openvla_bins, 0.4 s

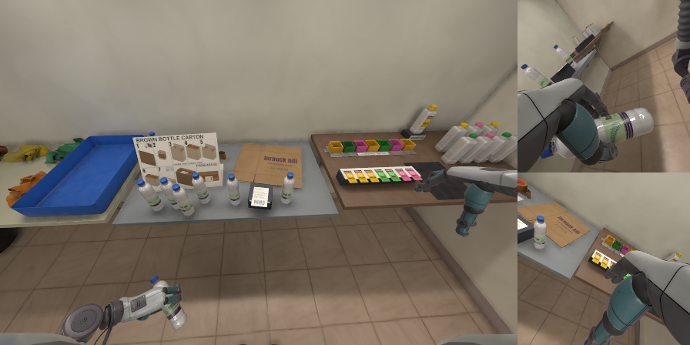R 506 93 480, 0 75 66, 0 -66 75, 119, tips 21 -14 152, 30 130 154, 6 130 155. L -342 493 664, 15 53 83, -85 51 -17, 43, tips 23 -19 153, 34 -85 155, 9 -81 155. Base. Head 0 46. Camera 1531, 0 -70 -72

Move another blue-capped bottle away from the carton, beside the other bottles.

128 128 128 128 128 128 255 128 128 128 128 128 128 128 128 128 154 65 129 171 136 164 62 128 128 128 127 129 128 128 128 128 128 128 128 128 128
